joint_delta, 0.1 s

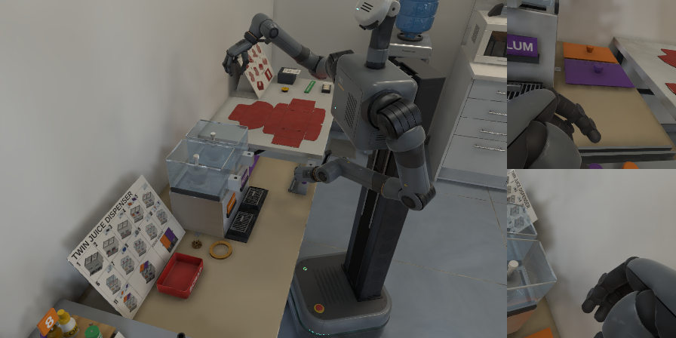R joints -11 63 40 130 76 -86 10, 450 -429 504, 9 1 -100, 98 18 9, 31, tips 16 23 123, 26 70 125, 6 71 124, -13 40 66. L joints -26 13 -68 103 -11 -29 56, 179 -189 105, -31 -65 -69, -93 35 10, 21, tips 17 -20 124, 26 -72 125, 6 -44 75, -13 -40 67. Torso joints 768. Base. Camera 644 1095 1115, -14 -79 -59, -99 17 1

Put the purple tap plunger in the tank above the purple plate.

R500500499500500500501501t500500500i500499500m500500500r500500500 L493491498490491504500499t500500500i500500500m500500500r500500499 B500500500
